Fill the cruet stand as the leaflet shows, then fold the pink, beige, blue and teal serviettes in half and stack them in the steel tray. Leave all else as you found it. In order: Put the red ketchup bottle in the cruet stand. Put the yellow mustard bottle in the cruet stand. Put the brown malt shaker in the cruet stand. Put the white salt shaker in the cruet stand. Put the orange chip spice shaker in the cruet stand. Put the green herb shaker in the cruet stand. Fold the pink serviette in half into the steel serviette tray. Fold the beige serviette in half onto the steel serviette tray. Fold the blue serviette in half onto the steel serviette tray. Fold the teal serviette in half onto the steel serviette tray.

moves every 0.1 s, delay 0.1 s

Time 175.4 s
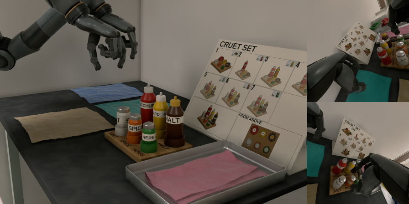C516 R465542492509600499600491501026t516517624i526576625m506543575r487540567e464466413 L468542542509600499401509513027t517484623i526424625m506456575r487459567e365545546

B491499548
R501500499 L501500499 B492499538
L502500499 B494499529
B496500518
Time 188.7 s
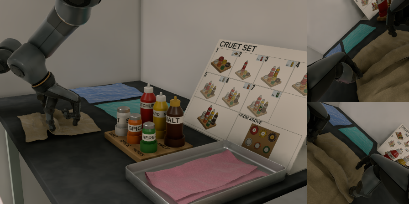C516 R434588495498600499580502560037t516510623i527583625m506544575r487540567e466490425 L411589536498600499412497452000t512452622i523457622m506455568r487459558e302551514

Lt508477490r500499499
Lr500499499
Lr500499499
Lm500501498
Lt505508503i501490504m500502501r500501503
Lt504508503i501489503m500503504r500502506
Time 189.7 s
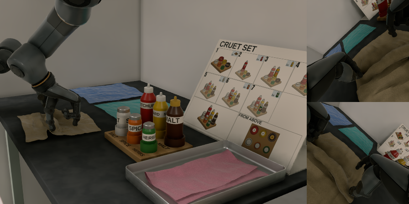C516 R434588495498600499580502560037t516510623i527583625m506544575r487540567e466490425 L411589536498600499412497452000t512451622i523457621m506455570r487459563e302551514

Lm500500497r500500497
Lt505500499i500498501m500500497r500500497
Lt504506502i501491504m500501499
Lm500502502r500500502
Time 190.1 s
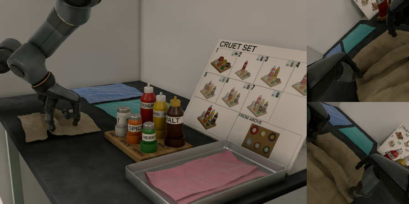C516 R434588495498600499580502560037t516510623i527583625m506544575r487540567e466490425 L411589536498600499412497452000t512452622i523457622m506454568r487459560e302551514

Lt504500501i500498501m500502503r500500503
Lt505490497i500507496m500501502
Lt507481492i499516491m500500499r500500499
Lt507476489i498519488m500500497r500500497
Lm500500497
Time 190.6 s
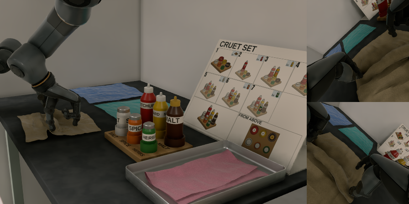C516 R434588495498600499580502560037t516510623i527583625m506544575r487540567e466490425 L411589536498600499412497452000t512451622i523459621m506455569r487459561e302551514

Lt508478490i499516490m500500497r500499497
Lt505499501i500496502
Lt505503501i501494502
Lt504506502i501491503m500502499r500500501
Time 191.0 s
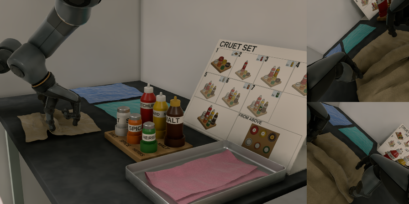C516 R434588495498600499580502560037t516510623i527583625m506544575r487540567e466490425 L411589536498600499412497452000t512452622i523457622m506454568r487458558e302551514

Lt503506501m500503502r500501504
Lt503504501i501494502m500502504r500501505
Lt502503501i500495502
Lt502502501m500500502
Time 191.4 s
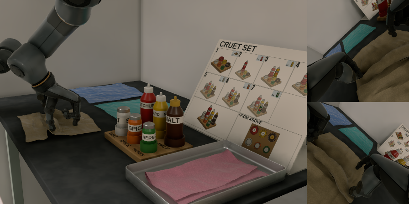C516 R434588495498600499580502560037t516510623i527583625m506544575r487540567e466490425 L411589536498600499412497452000t512452622i523457621m506456569r487459562e302551514

R500499500i500501500 L500499500t501504501i501494503r500500501
L500498500t501506501i501492503m500500502r500500502
R500498500t500499500i500501500 L500497500t499513502i502485504r500501503
R500497500 L501496500m500500502r500501503
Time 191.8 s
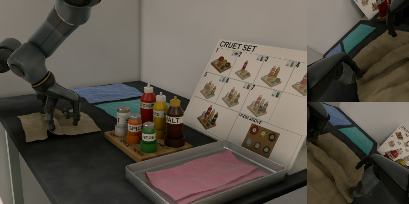C516 R434588495498600499580502560038t516509623i527583625m506544575r487540567e466490425 L411588536498600499412497452000t511454621i523454622m506456571r487459565e302551514

R500497500i500501500 L501496500t498512502i501486503m500500504
R501497500t500499500 L500496500t502506501r500500501
R501497501i500501500 L500496500t503506500i500495500m500500502
R500497501i500501500 L500496500t504503500i500497500
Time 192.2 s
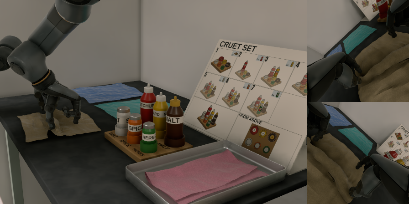C516 R434587495498600499580502560039t516508623i527584625m506544575r487540567e466489424 L411587536498600499412497452003t512467624i525440625m506456575r487460567e303551514

R500497500 L500496500t503505500i500496500
Rt500499500i500501500 L501497500t502502500
R500498500 L501497500t502506500i501495500
R500498500i500501500 L500497500t501502500i500497500
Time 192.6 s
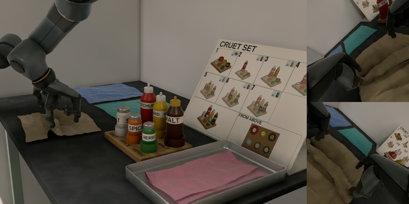C516 R434586495498600499580502560041t516508623i527585625m506544575r487540567e466488424 L412585536498600499412497452009t515471624i525435625m506456575r487460567e303551514

Rt501499500 L500497500t501505500i501495500
R500499500i500501500 Lt500501500i500498500
R500499500 L500499500t501506500i501495500
R500499500t500499500i500501500 L500499500t501501500i500498500
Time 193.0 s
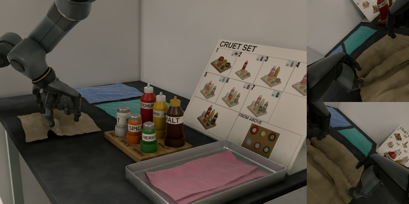C516 R435585495498600499580502560042t517507623i527586625m506544575r487540567e466488424 L412584536498600499412497452015t516475624i526431625m506456575r487460567e303552514

R500499500 L501499500t501506500i501495500
Lt501510500i501491500
Lt500510500i501492500
Lt500506500
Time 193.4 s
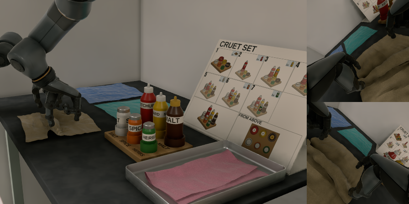C516 R435585495498600499580502560042t517506623i527586625m506544575r487540567e466488424 L412584536498600499412497452029t517485624i526422625m506456575r487460567e304552514

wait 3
Rt500499500
Lt500503500i500497500
R501500500
hold
Ri500501500
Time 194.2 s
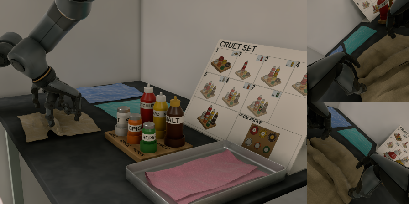C516 R435585495498600499580502560043t517506623i527587625m506544575r487540567e466488424 L412584536498600499412497452036t517489624i527418625m506456575r487460567e304552514

Lt500504500i500497500
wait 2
Rt500499500 Li500499500
R500500501 L501500500t500503500i500497500
hold
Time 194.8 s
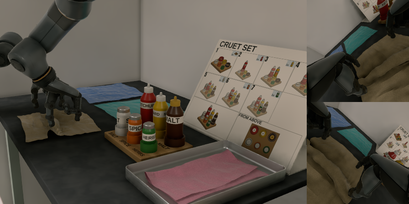C516 R435585495498600499580502560044t517505623i527587625m506544575r487540567e466488424 L412584536498600499412497452043t517494624i527414625m506456575r487460567e304552514

hold
hold
hold
R498502499498500502500t500498500i500503500 L499502499499500503500t500502500i500497500
R497504499496500505500t500497500 L498504498497500505500t500503500i500496500
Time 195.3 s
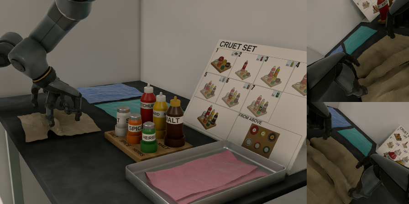C516 R434585495497600497580504560045t517505623i527588625m506544575r487540567e466488424 L412585536496600498412496452045t517496624i527412625m506456575r487460567e305552514

R496507499495500507500t500495500i500505500 L497507498495500507500t500505500i500495500
R496509500495500508500 L497509498495499508500
R498508500496500506500 L499509498497499506500
R499507499 L500507499499500503500
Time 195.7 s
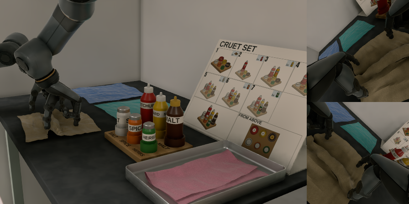C516 R433589495487599490579516559052t517500623i528592625m506544575r487540567e466488425 L411588534486599492414484452052t516500624i528407625m506456575r487460567e308553515

R499505499 L500505500
R499504500 L499504500
R500503500 L499503500
R501503500499500501500 L500503500
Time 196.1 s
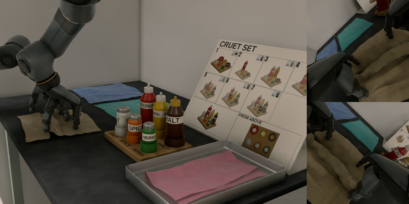C516 R432591495487599490579517559052t517500623i528593625m506544575r487540567e466490425 L410590534485599492414483453052t516500624i528407625m506456575r487460567e308553515

hold
R500500500500500500500
Ri500501500
R500501500
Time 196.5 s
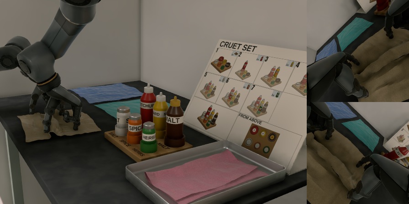C516 R433591495486598490579517559052t517500623i528592625m506544575r487540567e466490425 L411590534485599492414483453052t516500624i528407625m506456575r487460567e308553515

Ri500501500 L500500501
R502501501 L502500502
R504501503 L504500503
R507501504500500500500i500502500 L506500504
R508501505 L507501504
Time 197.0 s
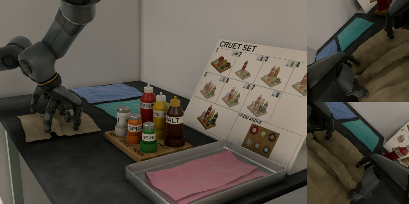C516 R434591495486599490579517559051t517500623i528590625m506544575r487540567e466489425 L412590535485599492414483453052t516500624i528407625m506456575r487460567e310554516

R509501505i500505499 L508501505
R509501505500500499500 L508500505
R509501505i500506499 L508500505500500499500
R507501505 L507501504
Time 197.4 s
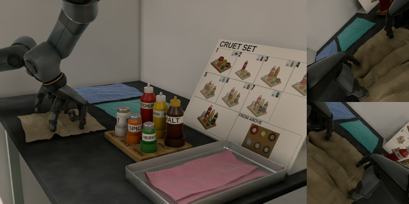C516 R437591498487599490579516559052t517500623i528593625m506544575r487540567e466489426 L415590538486599492413484453052t516500624i528407625m506456575r487460567e313554517

R507501504501500499500 L506501504501500499500
R507501504502500498500 L506501504501500498500
R506502504502501498500i500500501 L506502504502500497500
R505501504502500497500i500498500 L505502503502500496500i500498500
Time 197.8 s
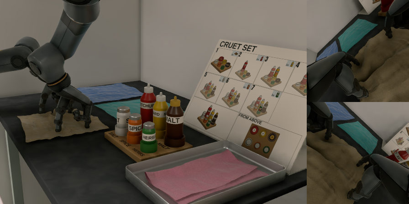C516 R440591500489599493580513559053t517500623i528594625m506544575r487540567e466489426 L418591539489599494413487452052t516500624i528408625m506456575r487460567e314554518

R504502502502500497500i500499500 L504502503502500497500
R504502502502500497500 L504501503502500497500
R503501502 L503501502i500498499
R502501501501500499500 L502501501501500499500
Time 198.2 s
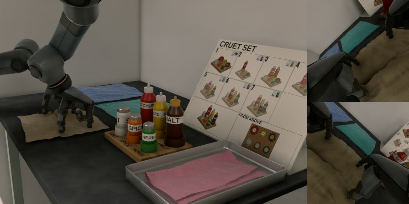C516 R442592501494600495580508559052t517500623i528593625m506544575r487540567e465490426 L420591541493600496413492452052t516500624i528407625m506456575r487460567e313554518

L501500500500500499500i500500499
L500500500i500501500
hold
hold
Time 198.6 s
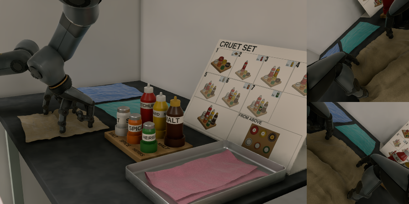C516 R442592501494600496580507560052t517500623i528593625m506544575r487540567e465490426 L420592541494600496413493452052t516500624i528407625m506456575r487460567e313554518

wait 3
L500501500
hold
hold
R500498500500500499500 L500501500
R500496500501500498500 L500502500i500499501
R498496499 L501502501
R497497498501500499500 L503503502
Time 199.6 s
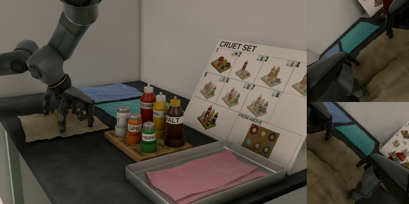C516 R442591501496600497580505560052t517500623i528593625m506544575r487540567e466490426 L420592541494600496413493452052t516500624i528408625m506456575r487460567e313554518

R496499498501500499500 L505503504
R496500498 L506503505i500496499
R496501498500500499500 L507503505i501494499
R496501498501500499500 L507503505t501499500
